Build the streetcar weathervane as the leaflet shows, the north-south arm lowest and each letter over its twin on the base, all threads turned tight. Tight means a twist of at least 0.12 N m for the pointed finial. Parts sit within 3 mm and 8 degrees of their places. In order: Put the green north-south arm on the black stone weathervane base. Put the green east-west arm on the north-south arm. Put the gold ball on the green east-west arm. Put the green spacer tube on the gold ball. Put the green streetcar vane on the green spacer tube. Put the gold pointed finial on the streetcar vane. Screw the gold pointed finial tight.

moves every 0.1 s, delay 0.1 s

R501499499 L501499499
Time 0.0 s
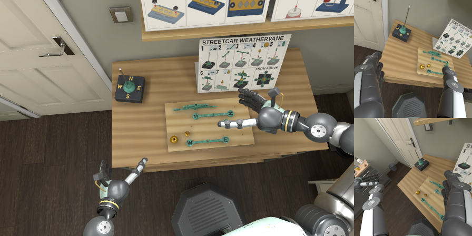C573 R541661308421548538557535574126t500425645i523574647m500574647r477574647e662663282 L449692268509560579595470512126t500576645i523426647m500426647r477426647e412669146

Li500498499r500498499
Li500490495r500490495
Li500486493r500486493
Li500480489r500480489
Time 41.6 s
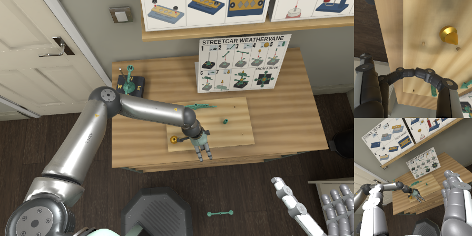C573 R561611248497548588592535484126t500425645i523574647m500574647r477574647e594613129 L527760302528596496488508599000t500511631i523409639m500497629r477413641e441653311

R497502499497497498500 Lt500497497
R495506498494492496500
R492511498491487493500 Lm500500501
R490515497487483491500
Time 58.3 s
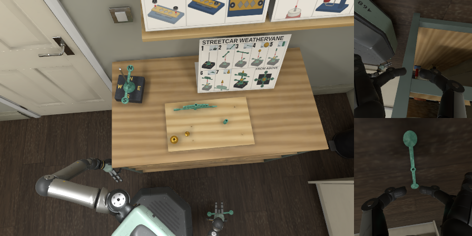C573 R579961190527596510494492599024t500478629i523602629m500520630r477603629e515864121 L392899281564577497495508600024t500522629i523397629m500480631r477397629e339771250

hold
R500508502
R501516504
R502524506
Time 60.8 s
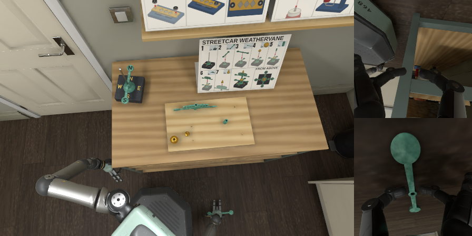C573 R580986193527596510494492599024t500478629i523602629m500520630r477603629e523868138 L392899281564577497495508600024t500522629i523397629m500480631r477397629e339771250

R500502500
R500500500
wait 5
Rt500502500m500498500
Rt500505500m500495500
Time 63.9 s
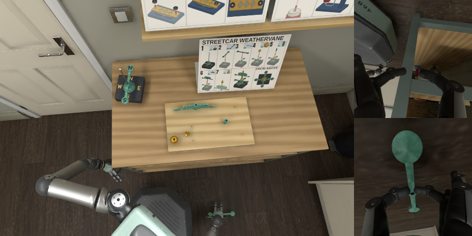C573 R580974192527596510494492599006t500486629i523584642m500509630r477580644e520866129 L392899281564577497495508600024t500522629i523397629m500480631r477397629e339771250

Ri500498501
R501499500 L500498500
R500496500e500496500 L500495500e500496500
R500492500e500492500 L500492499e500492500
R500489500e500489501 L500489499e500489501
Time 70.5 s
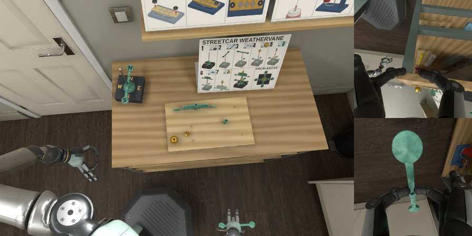C573 R580853193527596510494492599006t500486629i523582644m500509630r477578645e519746128 L392777281564577497495509600024t500522629i523397629m500480631r477397629e339650249

R500477499e500479499 L501477499e500478500
R501479499e500479500 L500479499e500479501
R500480500e500480501 L500479499e500480500
R500479500e500479500 L501478499e500479500
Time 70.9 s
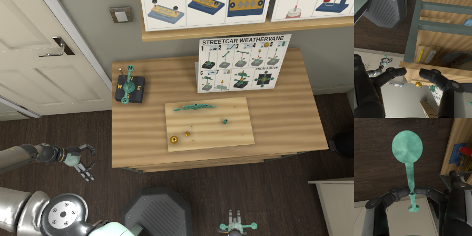C573 R580843192527596510494492599006t500486629i523582644m500509630r477578645e519737128 L392768281564577497495508600024t500522629i523397629m500480631r477397629e339641249

R500479499e500479500 L501478499e500479500
R501479499e501479500 L500479499e500480500
R500479499e500479500 L500478499e500480500
R500479499e500479500 L501478499e500479500
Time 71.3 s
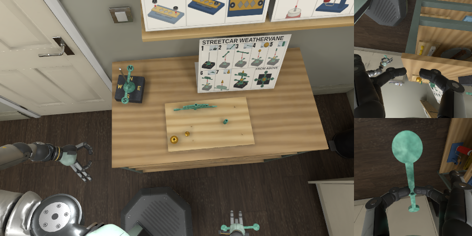C573 R580835193527596510494492599006t500486629i523582644m500509630r477578645e519728128 L392760281564577497495509600024t500522629i523397629m500480631r477397629e339632249

R500479500e500479500 L501478499e500479500
R501479500e500480500 L500479499e500479500
R501479499e500480500 L500479499e500480500
R500482499e501480501 L500482499e500482502
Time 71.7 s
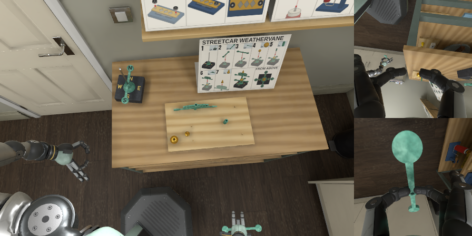C573 R580825193527596510494492599006t500486629i523582644m500509630r477578645e519719128 L392750281564577497495509600024t500522629i523397629m500480631r477397629e339623249

R500487499e502481504 L501487499e500486504
R501492499e501488503 L501492499e500492503
R500497500
hold
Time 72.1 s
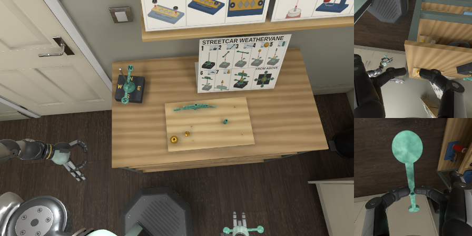C573 R580819193527596510494492599006t500486629i523582644m500509630r477578645e520711129 L392744281564577497495508600024t500522629i523397629m500480631r477397629e339617250

L500498499
hold
Rt500514491i500498501m500481487
R499498501502500500500
R493496507507499500500
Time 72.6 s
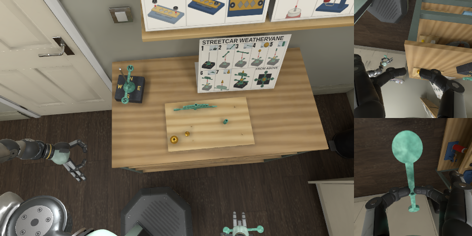C573 R580819193527596510494492599006t500486629i523582644m500509630r477578645e520711129 L392744281564577497495508600024t500522629i523397629m500480631r477397629e339617250

R486494514514498501500
R479490520520497502500
R475485524524496504500
R474481524526495505500
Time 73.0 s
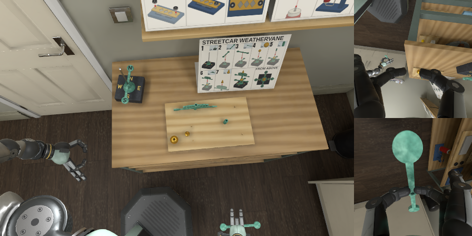C573 R574817199525593528492473596005t500486629i523581644m500509630r477578645e514710125 L392744281564577497495509600024t500522629i523397629m500480631r477397629e339616250

R474478525526494505500
R475477524525493506500
R476474524526493507500
R476473523525492508500
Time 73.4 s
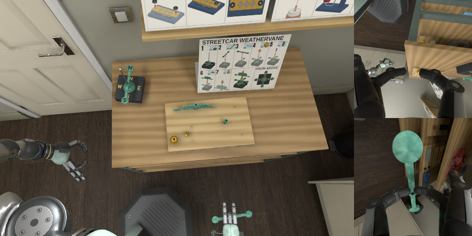C573 R563807211514577562487439578005t500486629i523580644m500509630r477578645e510709120 L392744281564577497495508600024t500522629i523397629m500480631r477397629e339616250

R476471524525492509500
R477469523524492509500
R478468523524491509500
R478467523524491510500
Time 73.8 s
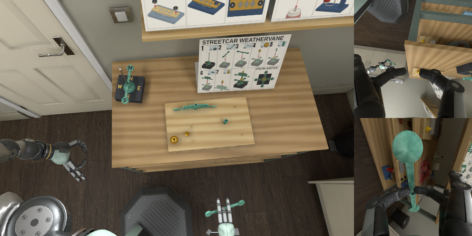C573 R552794222498550587489414550005t500486629i523580644m500509630r477578645e513709120 L392744281564577497495508600024t500522629i523397629m500480631r477397629e339616250

R479465522523492511500
R477464522523492512500
R477462523523491512500
R478461523523491512500
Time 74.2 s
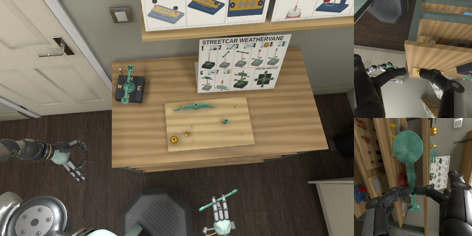C573 R541779232481516597500401516005t500486629i523580644m500509630r477578645e520710126 L392744281564577497495508600024t500522629i523397629m500480631r477397629e339616250

R479461522523492512500
R478460522523493513500
R478459521522493513500
R479458521521493513500
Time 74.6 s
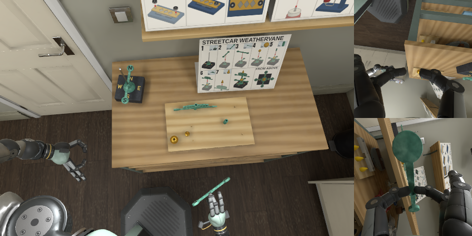C573 R531761242470478593519403483005t500486629i523580644m500509630r477578645e529712139 L392744281564577497495508600024t500522629i523397629m500480631r477397629e339616250

R481460519520494512500
R484467515517495510500
R486473512514496509500
R490480508510497507500
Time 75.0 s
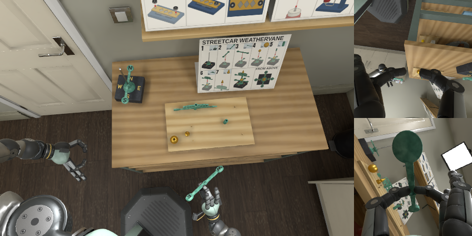C573 R522744250469448579538416460005t500486629i523580644m500509630r477578645e536711155 L392744281564577497495509600024t500522629i523397629m500480631r477397629e339616250

R494486505507498504500
R497493501
hold
hold
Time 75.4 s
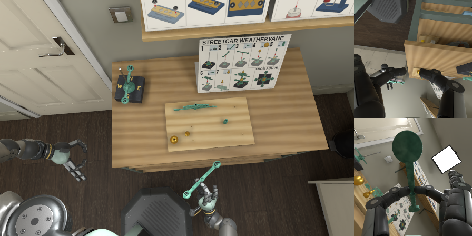C573 R519738253471438572545424453005t500486629i523580644m500509630r477578645e537710160 L392744281564577497495509600024t500522629i523397629m500480631r477397629e339616250

R500499499
hold
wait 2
R500498498
hold
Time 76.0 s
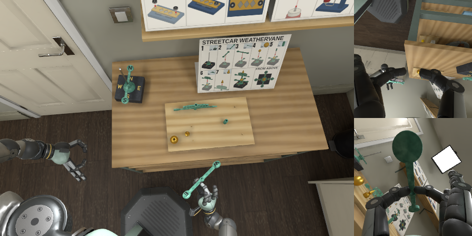C573 R519738253471438572544424453005t500486629i523580644m500509630r477578645e537710160 L392744281564577497495509600024t500522629i523397629m500480631r477397629e339616250

hold
hold
L513496498503506498500
L528493497506513495500
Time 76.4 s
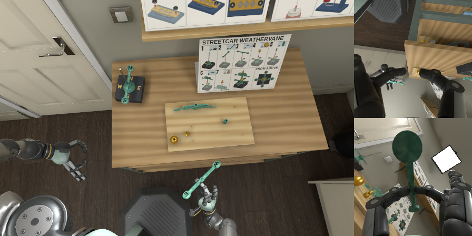C573 R519738253471438572544424453005t500486629i523580644m500509630r477578645e536710160 L393744281564577496496508600024t500522629i523397629m500480631r477397629e339616250

L544489496509520492500
L556487496511525489500
L562486496512528488500e510513532
L561488495512528488500e512517533
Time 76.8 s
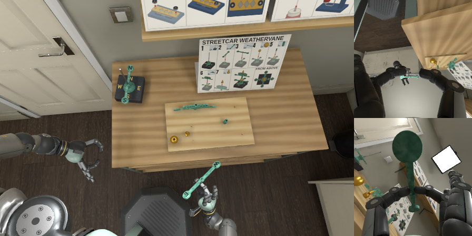C573 R519738253471438572544424453005t500486629i523580644m500509630r477578645e536710160 L414739280571569484528493596024t500522629i523397629m500480631r477397629e341618259

L561488495512528488500
L561489494512528488500
L561490494512528488500
L562491494512528488500
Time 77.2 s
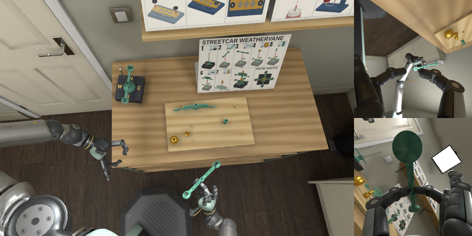C573 R519738253471438572544424453005t500486629i523580644m500509630r477578645e536711160 L441735278572560465561469573024t500522629i523397629m500480631r477397629e348626275

L561491495513528488500
L561492494513528488500
L560494493512527489500
L559495494512527489500e559514541
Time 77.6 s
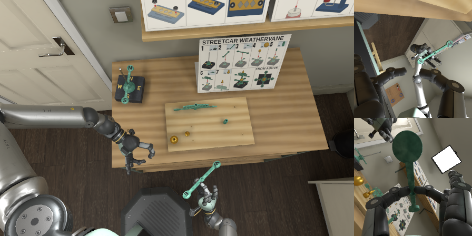C573 R519738253471438572544424453005t500486629i523580644m500509630r477578645e536711160 L465732276565556448576448539024t500522629i523397629m500480631r477397629e365635294

Re501499506 L560495493512528488500
L561495494513528488500
L562497493513527488500
L559498492512526488500
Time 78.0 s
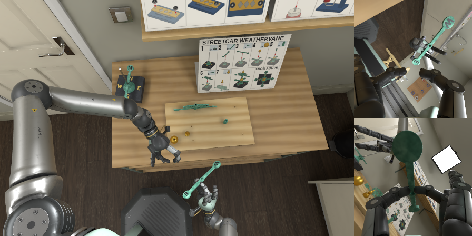C573 R519738253471438573544424453005t500486629i523580644m500509630r477578645e537710161 L494730273547556432571430490024t500522629i523397629m500480631r477397629e393640310

L550498492510523490500
L542498494509519492500
L530500495507514494500
R499499499 L520500496505510496500
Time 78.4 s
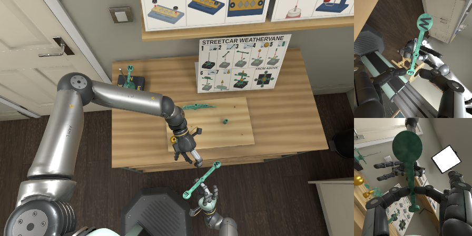C573 R520738253471438572545424453005t500486629i523580644m500509630r477578645e537710161 L515730270532560427552424460024t500522629i523397629m500480631r477397629e423640316

L509500498503505498500
L502499499
hold
hold
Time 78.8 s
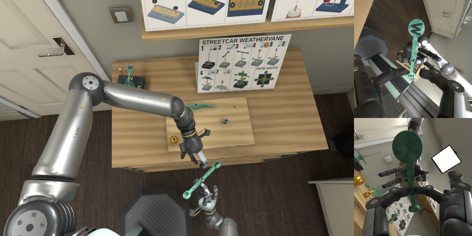C573 R520738253471438572545424453005t500486629i523580644m500509630r477578645e537710161 L519730270528562427547425454024t500522629i523397629m500480631r477397629e432639315

hold
hold
hold
L498500498
hold
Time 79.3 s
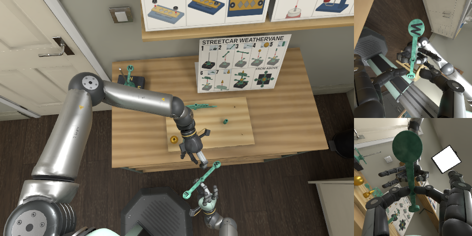C573 R520738253471438572544424453005t500486629i523580644m500509630r477578645e537710161 L519730270528562427547425454024t500522629i523397629m500480631r477397629e432639315

L499499499
hold
hold
L504504496
L508510493
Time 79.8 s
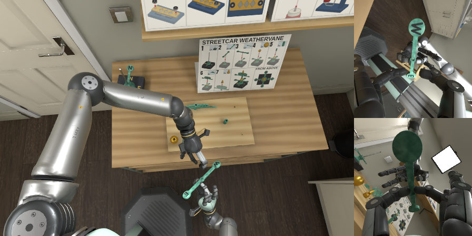C573 R519738253471438572544424453005t500486629i523580644m500509630r477578645e537710161 L519730270528562427547425454024t500522629i523397629m500480631r477397629e432639315

L512516488501501500500
L515519485
L514517484
L512513487
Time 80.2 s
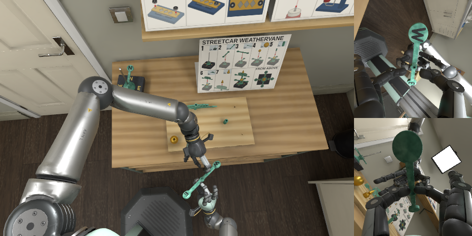C573 R520738253471438572544424453005t500486629i523580644m500509630r477578645e537710161 L523736266528563427546425453024t500522629i523397629m500480631r477397629e438644313

L507508490
L504505494
L502502496
L500500498
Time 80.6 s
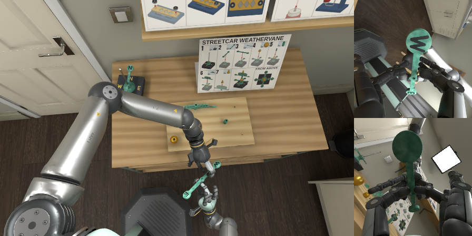C573 R520738253471438572545424453005t500486629i523580644m500509630r477578645e537710161 L527741261528563427546425453024t500522629i523397629m500480631r477397629e443648312

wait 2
Lt500499500m500502500
Lt500495500m500505500
hold
Lm500505500
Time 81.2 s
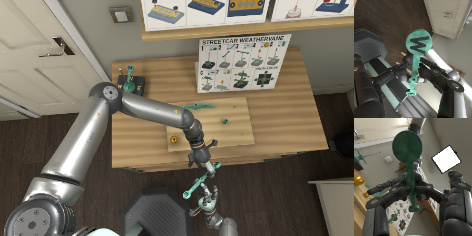C573 R520738253471438572544424453005t500486629i523580644m500509630r477578645e537710161 L528741261528563427546425453022t500521629i523397629m500481631r477397629e443648312

Lt500497500m500505500
Lt500497500m500505500
Lt500497500m500505500
L500499499500500501500t500502500m500505500
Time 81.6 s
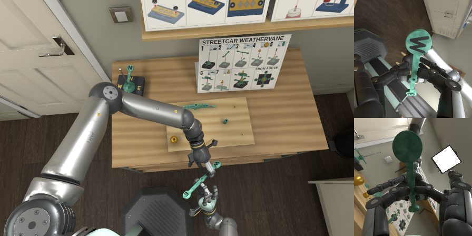C573 R520738253471438572544424453005t500486629i523580644m500509630r477578645e537710161 L528741261528563427546425453012t500517629i523397629m500487631r477397629e443648312

Lm500505500
Lm500505500
Lt500494497i500502501m500508495r500502502
Lt500488494i500505504m500515489r500505504
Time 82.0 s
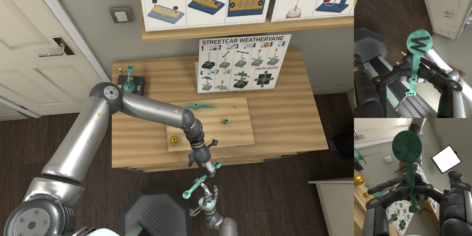C573 R520738253471438572544424453005t500486629i523580644m500509630r477578645e537710161 L528741261527563427547425453009t500518629i523397629m500491631r477397629e443648312

Lt500483490i500506505m500520483r500506505
Lt500485491i500506505r500506505
Lt500484491i500506505m500522484r500506505
Li500506505r500506505
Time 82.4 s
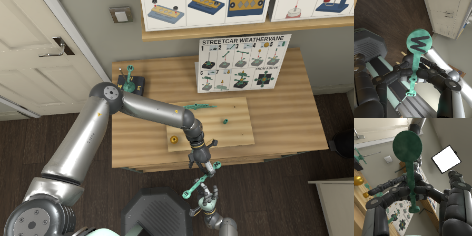C573 R520738253471438572545424453005t500486629i523580644m500509630r477578645e537710161 L528741261527563427547425453006t500515629i523403634m500492630r477403634e443648312

Li500507505m500522483r500507505
Rt500511492m500485491 Li500507504
R499499499t500504498m500495498
Rt500499500m500500501 Li500505503m500523482r500503502
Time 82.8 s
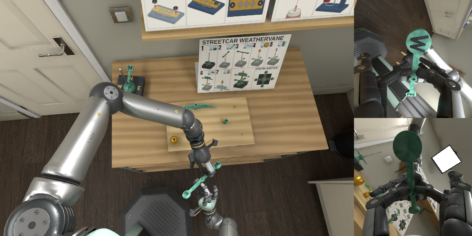C573 R520738253471438572545424453005t500486629i523580644m500509630r477578645e537710161 L528741261527563427547425453005t500515629i523411640m500492631r477410639e443648312

Rm500501500 Li500507504r500503502
Rt500498500
Rt500498500m500502499
R500499499t500496500m500504500
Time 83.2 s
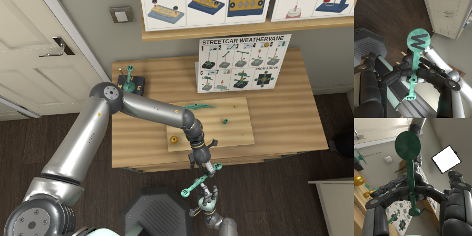C573 R519738253471438572545424453007t500485629i523580644m500510631r477578645e537710161 L528741261527563427547425453005t500515630i523418643m500492631r477413641e443648312

R501501497t500494500i500507496m500508500r500508496
R503504495t500491500i500513492m500511500r500514492
R506507491t500491500i500514492m500511500r500514492
R509511487i500513491r500513491
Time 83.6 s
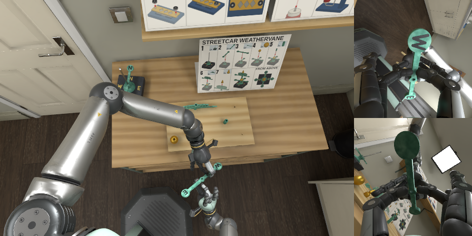C573 R520739252471438572544424453018t500480629i523585642m500516631r477584642e537710161 L528741261527563427547425453005t500515630i523419644m500492631r477414642e443648312

R512516483t500497500i500511492r500510493 L499499499t500484489i500502500m500522484
R515518481i500508493r500508494
R514517482
R511514485i500503497r500504497 Lt500484488i500501501
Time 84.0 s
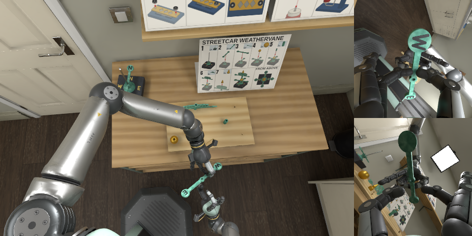C573 R525746246471438572545424453032t500474629i523600632m500524631r477597633e541709162 L528741261527563427547425453005t500515630i523421645m500492631r477414642e443648312

R507509489r500503498e498500503
R503505493r500503498e498501500
R501502496e499501500
R500500498e499500501
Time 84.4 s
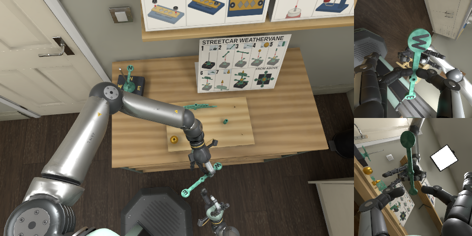C573 R529750241470438572545424453032t500474629i523602629m500524631r477602630e541709163 L528741261527563427547425453005t500515630i523422645m500492631r477414642e443648312

Re499500501
hold
L498499500
L494496503501498502500
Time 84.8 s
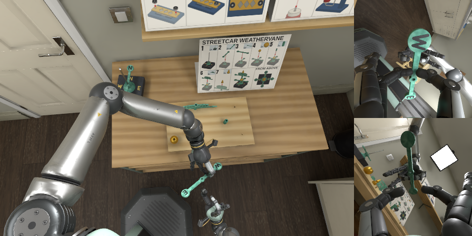C573 R530751241471438572545424453032t500474629i523602629m500524631r477603629e541709163 L528741261527563427547425453005t500515630i523422645m500492631r477414642e443648312

L489492507502495504500
L482489513502491507500
L476487518503488509500
L470487524504486512500
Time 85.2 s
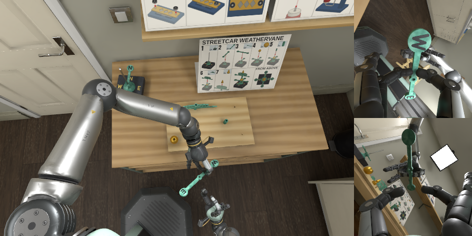C573 R530751241471438572545424453032t500474629i523602629m500524631r477603629e541709162 L523739265529566431555429455005t500515630i523422645m500492631r477414642e437645314

L465488527504484514500
L465492528504483514500m500521485
L465497528504483515500e472485501
L465502528504483515500e478487501
